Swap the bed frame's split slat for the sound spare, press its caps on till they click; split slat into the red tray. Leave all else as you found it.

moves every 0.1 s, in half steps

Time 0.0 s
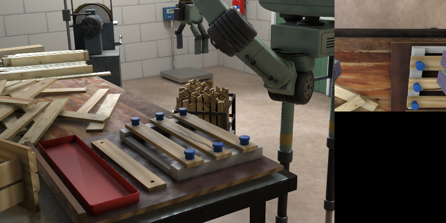C517 R516561613501600500549500413120e539536534

R500500500500500500460
R495506491500490500460
R485518478500474500460
R478524468500464500460
R478528464500460500460
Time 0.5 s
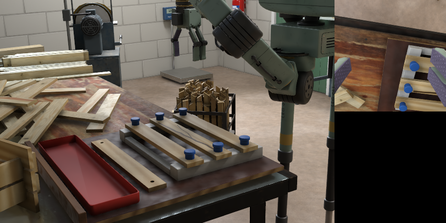C517 R513564609501600500564500423096e542537531

R478526464500460500460
R478526464500460500460
R478526464500460500460
R478528464500460502464
R478526464500460502500e516512480
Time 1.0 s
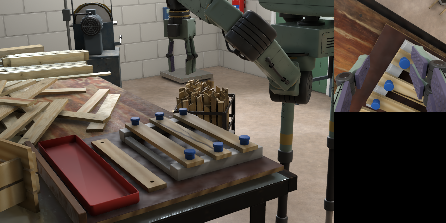C517 R507571599500600500587500451051e549538525

R476526467500460500500e504526479
R478528466500462500500e506522483
R478528464500462500500
R478524464498460500500
R476526465498460500500
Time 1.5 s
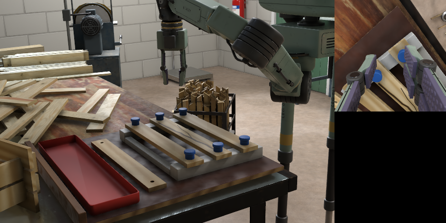C517 R501578590501600500599499485037e552542521

R478526466500460500500
R478526464500460502500
R478526464500460502500e510514485
R478526466500460500500e498530482
R478528466500460500500e500526486
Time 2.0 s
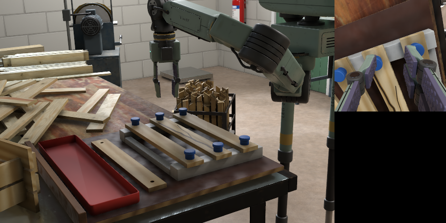C517 R496585581501600501598499520037e555545517

R478528464500460500500
R478526464498462502500
R478524466498462502500
R483518476500472500500
R493508489500486500500
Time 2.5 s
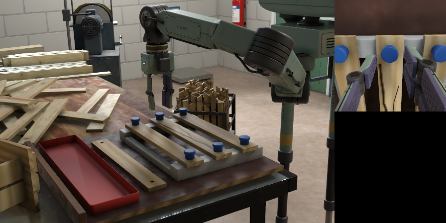C517 R491591574500600500587500549037e558546515

hold
hold
R500504500
R500524500
R500542500
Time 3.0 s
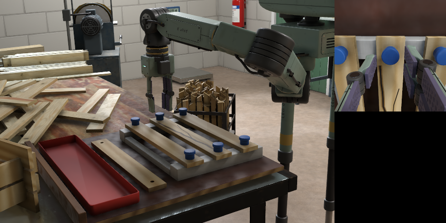C517 R491594574500600500587500549037e558547515

R500544500
R500532502
R500516502
hold
hold
R500502500500500500462
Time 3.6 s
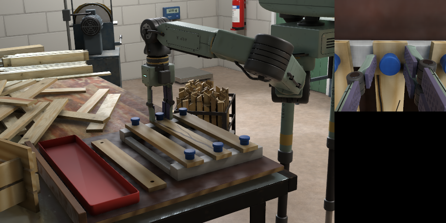C517 R491600574500600500587500549038e557550514

hold
hold
hold
hold
hold
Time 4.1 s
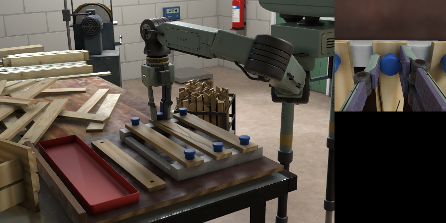C517 R491600574500600500587500549025e557550514

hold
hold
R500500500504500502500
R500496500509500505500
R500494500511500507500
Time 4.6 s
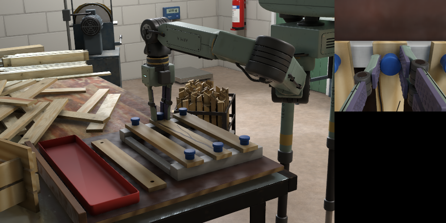C517 R491599574498600503587500549024e558550513

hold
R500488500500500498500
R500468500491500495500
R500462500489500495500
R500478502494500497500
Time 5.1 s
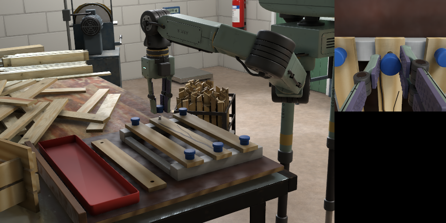C517 R491594574499600500587500549025e558548514

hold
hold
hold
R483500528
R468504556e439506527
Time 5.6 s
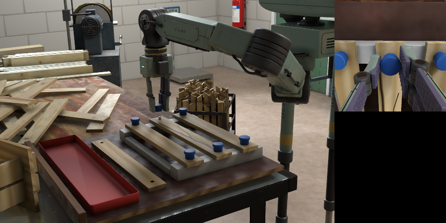C517 R489593577500600500587500549024e556547516

R463522567e423528527
R470546554e438536519
R483564530
R495570513
R500556500
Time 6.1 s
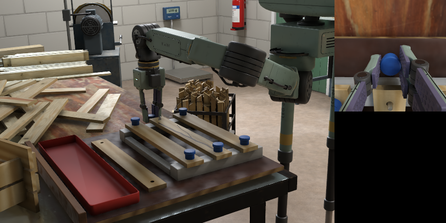C517 R484607587500600500587500549024e543554520

R502536498
R500516500
hold
hold
hold
R500498500500500500514
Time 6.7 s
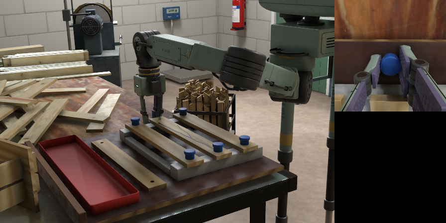C517 R484610587500600500587500549024e543556519

hold
R500500500
hold
hold
hold
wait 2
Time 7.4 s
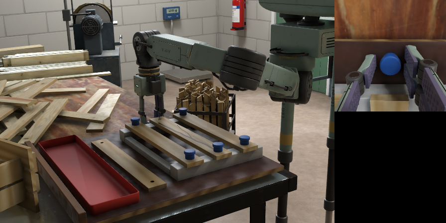C517 R484610587500600500587500549038e543556519

R500470500
R500438500
R502420496
R505426489
R518442466
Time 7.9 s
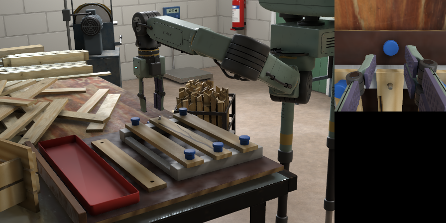C517 R484594585500600500587500549038e545550520

R534466442
R547486416
R553496401
R556500397
R556500397
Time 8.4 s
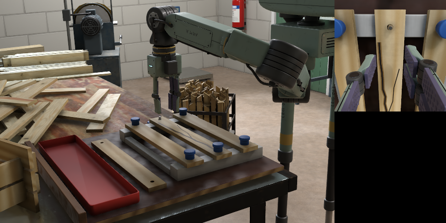C517 R497591563499600501587500549038e564553510

R556500397
R556500395e604502480
R557500399e603496488
R558500395e606488498
R556500397e599494503
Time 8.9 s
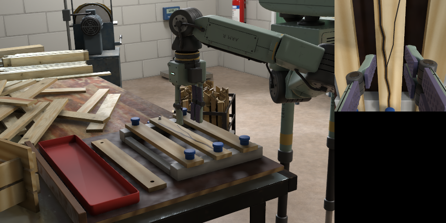C517 R512591536499600501587500549038e591555504

R555500399e587504504
R556500397498500498500e584502508
R555500399e576492515
R548500414e560496513
R537500433e539506508
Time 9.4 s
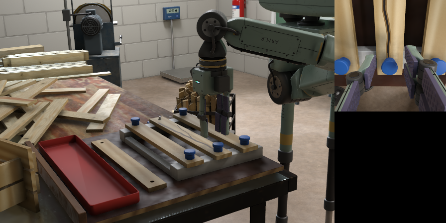C517 R526591512500600500587500549038e612555507

R520502461
R507500487
R500500500
hold
R500504500
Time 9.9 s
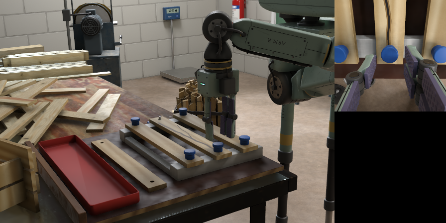C517 R528591508500600500587500549038e614556507

R498522500
R498540500
R498544500
R500532500
R500516500
